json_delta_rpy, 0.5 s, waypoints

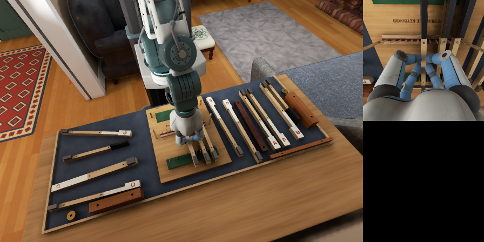R 453 0 61, -1 0 -100, 71 70 0, 16, tips 0 -17 157, 18 0 157, 0 18 157, -17 0 157. Base. Camera 751 -75 621, -55 11 -83, 29 96 -6

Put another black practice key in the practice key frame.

{"arm": {"position": {"x": 0.0, "y": 0.1, "z": -1.7}, "rotation": {"roll": 0.0, "pitch": -0.1, "yaw": 0.0}, "grip": 0.13, "thumb": {"thumb_x": 0.0, "thumb_y": -3.4, "thumb_z": 0.3}, "index": {"index_x": 3.5, "index_y": 0.0, "index_z": 0.2}, "middle": {"middle_x": 0.0, "middle_y": 3.5, "middle_z": 0.3}, "ring": {"ring_x": -3.4, "ring_y": 0.0, "ring_z": 0.2}}}
